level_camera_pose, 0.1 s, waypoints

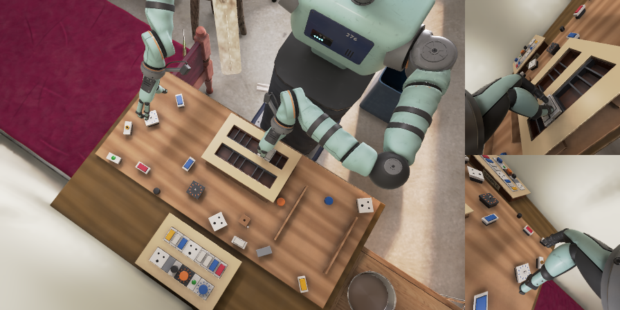R -230 934 392, 0 100 0, -55 0 -83, 81, tips 13 -10 103, 18 89 104, 3 90 105. L 100 1013 277, 0 100 0, 55 0 84, 3, tips 13 -28 105, 13 -50 106, 5 -37 63. Base. Camera 1107, 0 97 24, 100 0 0
R442733348500600500445500417081t500500500i500500500m500500500 L525753319500600500555500584003t500500500i500500500m500500500 B500500500

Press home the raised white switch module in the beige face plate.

L525757319500600500555500584002
